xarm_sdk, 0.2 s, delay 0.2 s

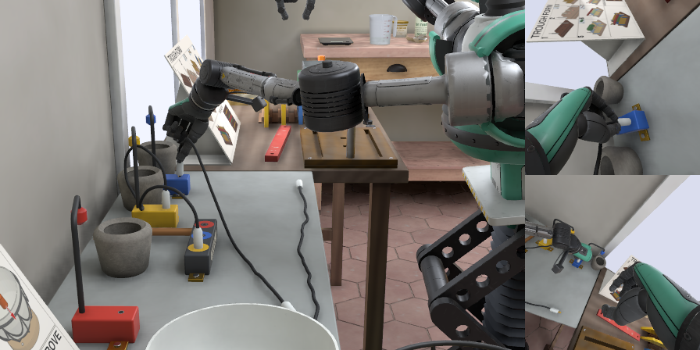R 414 -267 1217, 0 0 -100, 100 0 0, 15, tips 15 26 125, 15 69 126, 7 43 74, -10 40 66, -21 39 60. L 646 -157 934, 38 16 -91, -38 93 0, 0, tips 15 -38 124, 16 -57 126, 6 -44 74, -10 -41 66, -22 -39 59. Base. Camera 321 1241 1343, 10 -95 -30, -99 -11 -1
right.set_servo_cartesian([414.0, -267.5, 1217.3, -179.9, 0.2, 90.3])
right.set_gripper_position(135)
right.move_thumb(15.1, 25.6, 124.6)
right.move_index(15.0, 68.6, 125.9)
right.move_middle(6.6, 43.1, 74.5)
right.move_ring(-9.7, 40.3, 66.1)
right.move_little(-21.3, 39.2, 59.7)
left.set_servo_cartesian([646.3, -156.9, 933.8, 180.0, 24.4, -157.9])
left.set_gripper_position(0)
left.move_thumb(15.0, -38.3, 124.5)
left.move_index(16.3, -56.5, 125.6)
left.move_middle(6.0, -43.8, 73.7)
left.move_ring(-9.8, -40.5, 65.5)
left.move_little(-21.6, -38.9, 58.9)
base.move(0.0, 0.0, 0.0)

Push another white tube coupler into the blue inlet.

right.set_servo_cartesian([414.1, -267.5, 1217.1, -179.9, 0.2, 90.3])
right.set_gripper_position(134)
right.move_thumb(15.1, 25.7, 124.6)
right.move_index(14.8, 68.4, 125.9)
right.move_middle(6.5, 43.2, 73.8)
right.move_ring(-9.8, 40.5, 65.5)
right.move_little(-21.5, 38.8, 59.9)
left.set_servo_cartesian([646.6, -155.1, 922.4, 179.9, 24.3, -157.9])
left.move_thumb(15.8, -47.7, 122.1)
left.move_index(17.8, -47.4, 123.1)
left.move_middle(6.0, -43.7, 70.7)
left.move_ring(-9.8, -40.5, 63.4)
left.move_little(-20.7, -39.6, 56.7)
base.move(0.1, 0.0, 0.0)
